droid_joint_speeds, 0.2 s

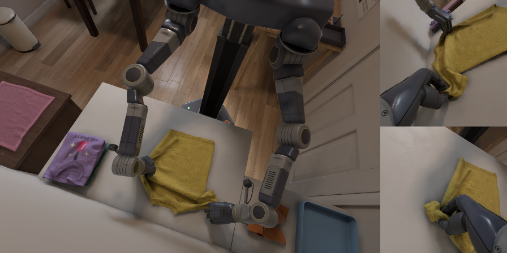R joints 5 76 -84 20 86 -89 -145, 631 -165 804, 40 -14 -91, -85 31 -42, 0, tips 16 41 123, 21 57 125, 4 55 124, -12 52 122, -28 54 109. L joints 26 66 -65 32 95 -69 -77, 645 192 802, 1 -3 -100, -34 94 -3, 0, tips 15 -42 122, 21 -56 125, 4 -57 124, -13 -53 122, -28 -54 109. Torso joints 548. Base. Camera 696 38 1615, -41 -9 -91, -37 92 7

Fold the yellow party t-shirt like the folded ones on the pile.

[-0.14, 0.03, 0.02, -0.29, -0.02, 0.06, -0.14, 1.00, -0.005, -0.032, 0.011, 0.002, 0.019, 0.008, 0.000, 0.016, 0.005, 0.000, 0.025, 0.000, 0.000, 0.025, 0.000, 0.04, -0.03, 0.01, 0.01, -0.01, 0.00, -0.04, 1.00, -0.008, 0.038, 0.009, -0.003, -0.024, 0.009, -0.001, -0.014, 0.003, 0.000, -0.019, 0.000, -0.001, -0.022, 0.000, 0.000, 0.000, 0.000, 0.00]
